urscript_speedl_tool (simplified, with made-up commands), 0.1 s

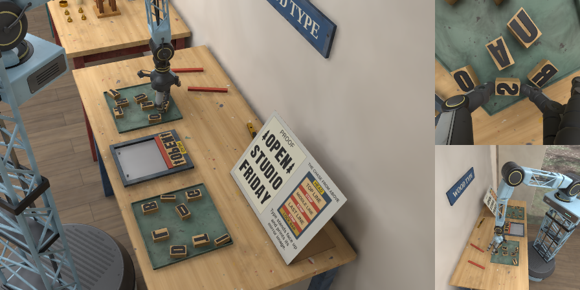R -157 1246 1486, 0 100 3, 20 -3 98, 48, tips 0 -37 176, 30 124 157, 0 35 178, -30 124 157. Base. Camera 2139, 4 71 71, 100 -5 0

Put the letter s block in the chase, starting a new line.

speedl(in_tool([0.000, 0.000, 0.000, 0.00, 0.00, 0.00]), a=5)
rq_move(200)
set_thumb([0.000, 0.023, -0.008])
set_index([0.000, -0.019, 0.018])
set_middle([0.000, -0.012, 0.001])
set_ring([0.000, 0.000, 0.000])
set_base([0.000, 0.000, 0.00])
